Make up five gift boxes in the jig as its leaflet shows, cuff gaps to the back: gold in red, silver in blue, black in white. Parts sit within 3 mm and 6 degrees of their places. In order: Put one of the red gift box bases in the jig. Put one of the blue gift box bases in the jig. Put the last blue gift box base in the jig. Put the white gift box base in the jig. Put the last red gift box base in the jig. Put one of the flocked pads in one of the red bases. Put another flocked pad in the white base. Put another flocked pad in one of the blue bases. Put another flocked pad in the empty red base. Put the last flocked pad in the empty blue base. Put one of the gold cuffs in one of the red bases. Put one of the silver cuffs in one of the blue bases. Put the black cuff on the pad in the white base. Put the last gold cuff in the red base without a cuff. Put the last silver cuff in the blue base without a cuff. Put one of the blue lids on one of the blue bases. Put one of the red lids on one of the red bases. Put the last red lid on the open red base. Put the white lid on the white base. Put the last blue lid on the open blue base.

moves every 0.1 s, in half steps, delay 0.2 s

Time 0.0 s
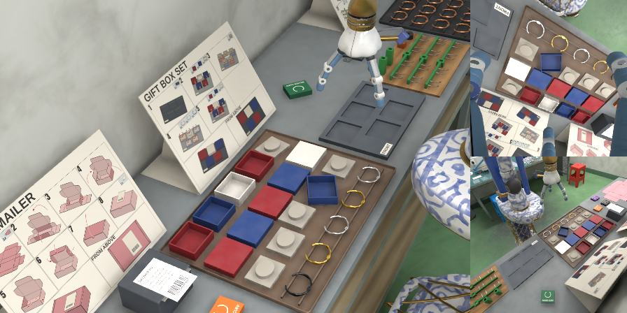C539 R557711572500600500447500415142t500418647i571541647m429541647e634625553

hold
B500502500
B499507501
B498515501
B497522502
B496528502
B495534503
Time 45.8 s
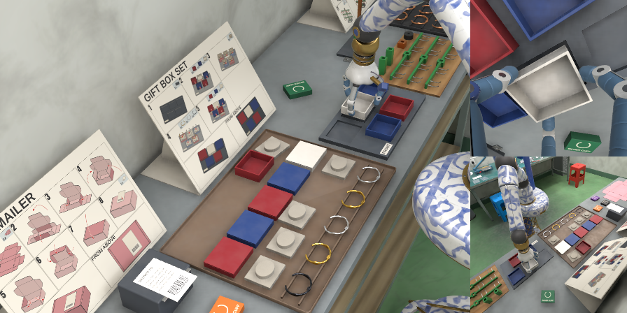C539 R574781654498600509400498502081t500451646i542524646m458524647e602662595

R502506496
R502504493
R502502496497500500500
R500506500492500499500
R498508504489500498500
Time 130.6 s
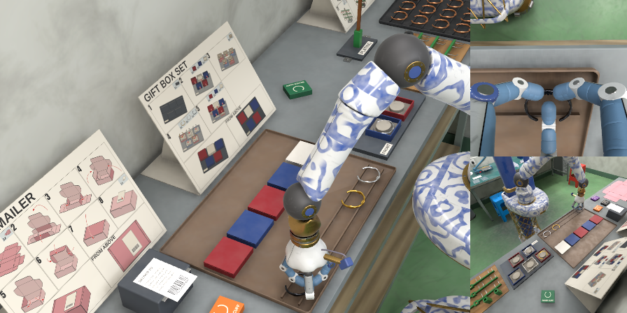C539 R525788491506600496412504452014t500485633i513507633m487508632e566659512

hold
hold
Rt500505500i495497500m504498501
hold
Rt500505500i495497500m504497500
R500500500t500500499i495497499m505497499
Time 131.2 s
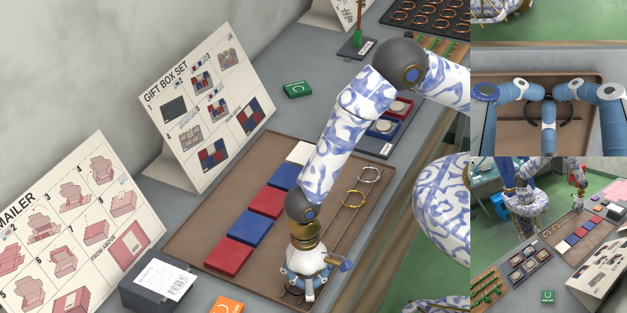C539 R525790491506600496412504452010t500487633i511506633m488507633e565661512

Rt500501499i498499499m501499499
Rt500503498i496499497m504498497
Rt500504498i495499496m505498496
hold
R500498500m504497497
R500494500
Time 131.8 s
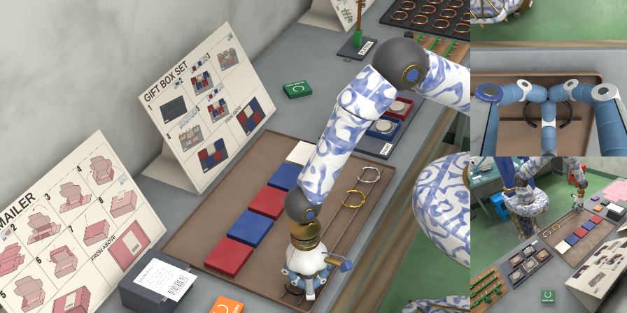C539 R525790491506600496412504452004t500490632i508503633m491506632e565661512

R500484500
R500472500
R500458500
R500446500
R506438511
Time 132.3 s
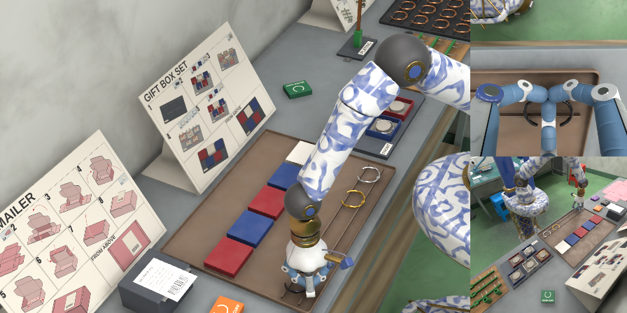C539 R525788491506600496412504452003t500490632i508503632m491505632e567659513

R512434529
R521444557
R530464585
R536482603
R538492609
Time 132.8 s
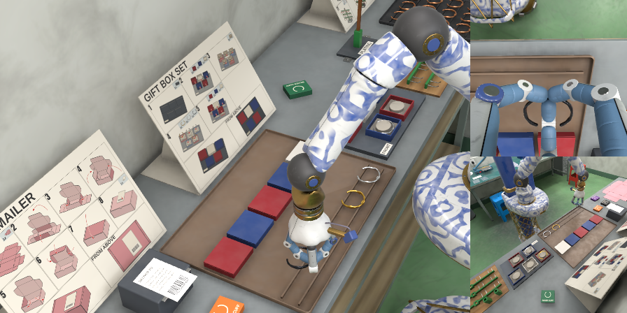C539 R527772497506600496412503452003t500490632i508503632m491505632e575648518

R539498611i495500497
R539500611
R539500611
R538500609e521488544
R539500608t500503498e520492543
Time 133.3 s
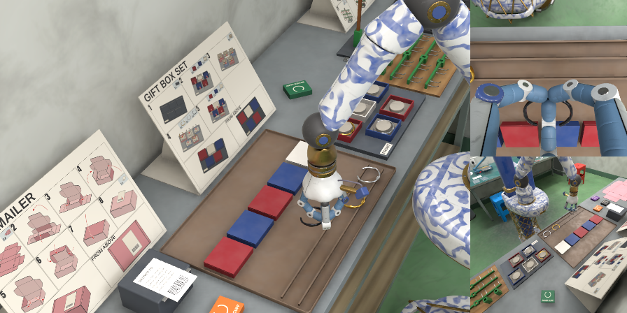C539 R536769523506600496412503452003t500490632i508503632m491505632e582641533

R539500608
R539500611
R539500611
R538500609502498499500
R539500608
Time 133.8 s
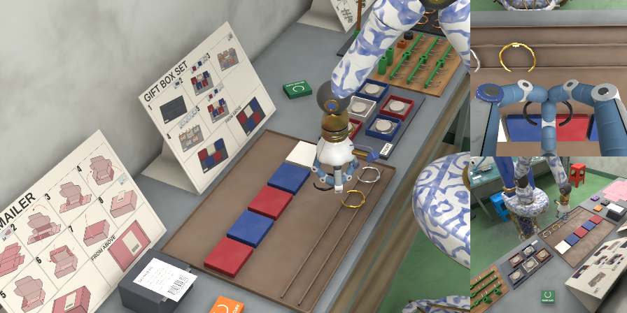C539 R546769552506600496412503452003t500490632i508503632m491505632e588639546

R539500608
R538498609
R538498609
R538500609
R539500608
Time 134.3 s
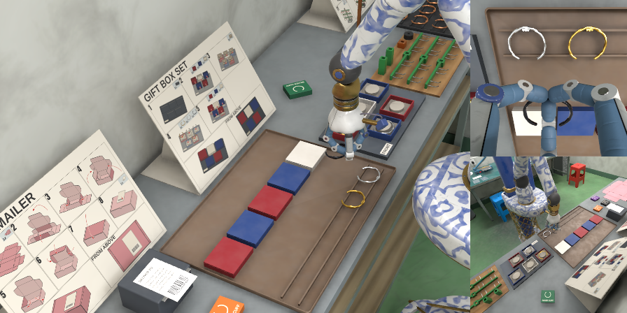C539 R556769581506600496413503451003t500490632i508504632m491505632e593640560

R538498609
R538498609
R538500609
R538500609
R538500609
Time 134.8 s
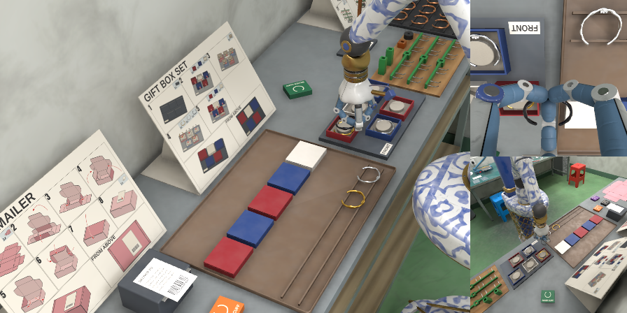C539 R567769613506600496413503451003t500490632i508504632m491505632e598645574

R537502608
R537504605m503496498
R531508587502500499500e505542544
R520514560e499534531
R510514533e499522518
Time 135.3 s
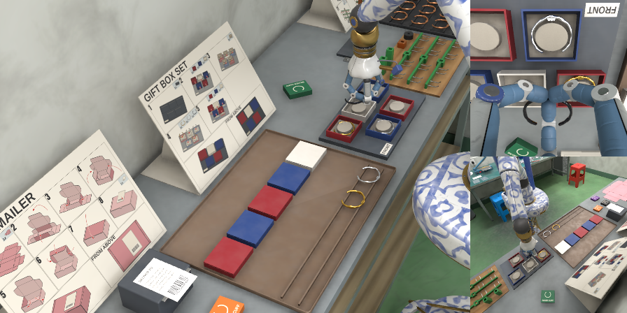C539 R576770642506600496413503451003t500490632i507504632m491505632e603655589

R505506514
Rm504497498
Ri496500498
R499500498
hold
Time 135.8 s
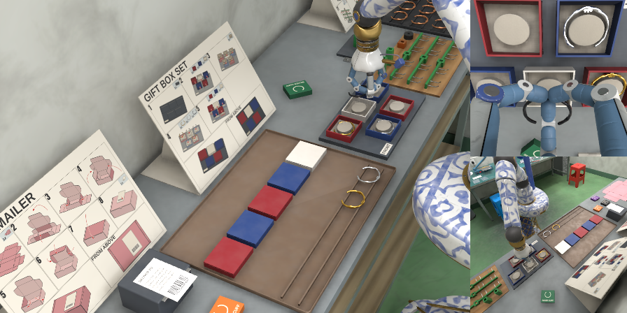C539 R580772651506600496413504451003t500490632i507504632m491505632e603660593

hold
R499500498
hold
hold
hold
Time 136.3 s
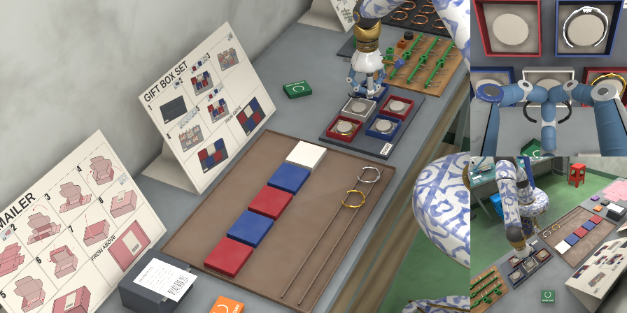C539 R579772650506600497413504451003t500490632i507504633m491505632e603660593

R500508500498498497500
R499518498494498492500
R499526498493500488500
R502532499494500489500
R502532499497498492500
R502528499496498495500
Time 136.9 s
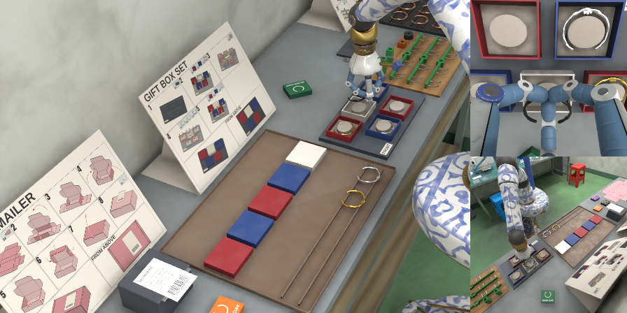C539 R579776650511599493413506451003t500490632i507504633m491505632e600664595

R500522500
R500520500
R500514500
R500510500
R502506499
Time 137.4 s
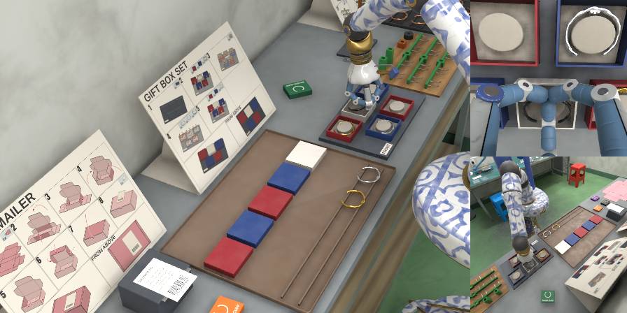C539 R580783650515598491414508449003t500490632i507504633m491505632e598670598

R502504499
hold
hold
hold
Rt500502499i498500499m502498499
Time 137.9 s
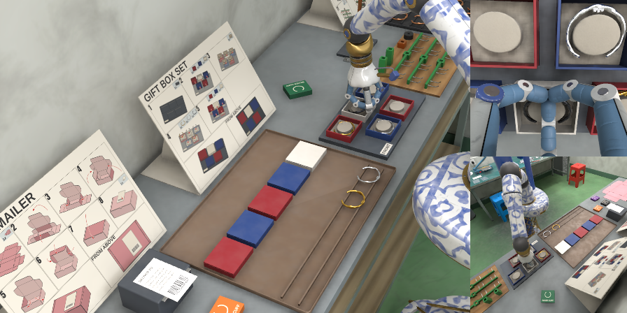C539 R580785649515598491414508450003t500490632i507504633m491505632e598670598

Rt500499500i499500500m501500500
Ri501501500m499500500
Rt500498500i502501500m498501500
R500500500t500497500i503502500m497501500
Rt500497500i503502500m497502500
Rt500497500i504503500
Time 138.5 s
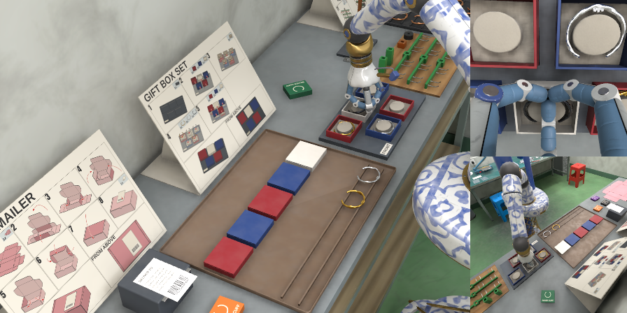C539 R580785649515598491414508450004t500490632i508504633m490505633e598670598

hold
hold
hold
R500496500
R500492500
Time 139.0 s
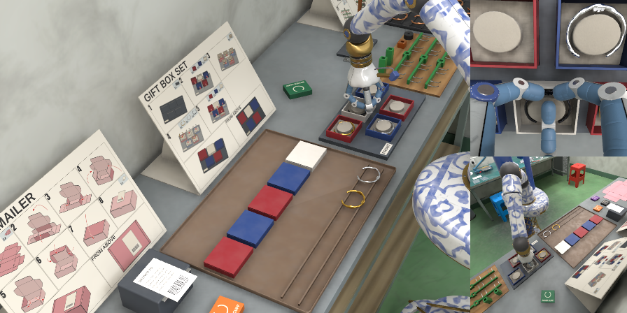C539 R580785649515598491414508450013t500486632i513507633m487507633e598670598

R498484491
R496474475
R490472447
R486480415501502502500
R481490392
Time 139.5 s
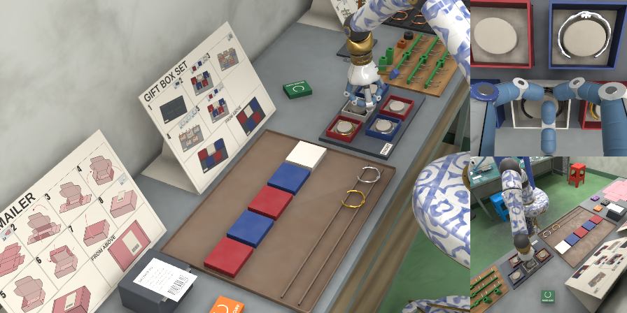C539 R579781646515598491414509450014t500485632i513507633m487507633e598667596

R481496382501502502500
R478498379501502504500
R478498379501502504500
R478500379501500504500
R478500379501500504500
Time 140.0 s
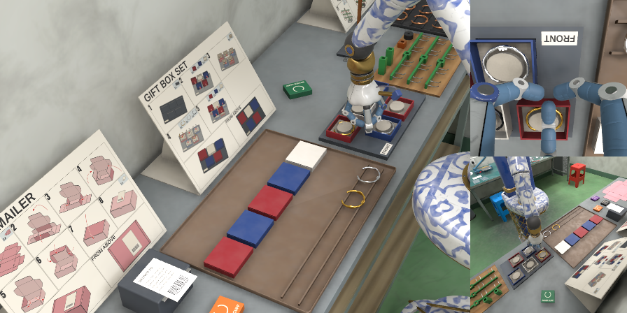C539 R574779617512599493413507451014t500485632i513507633m487507633e596652582

R479500380501502504500
R479500380501502504500
R479500380501502504500
R479500380501502504500
R479508383
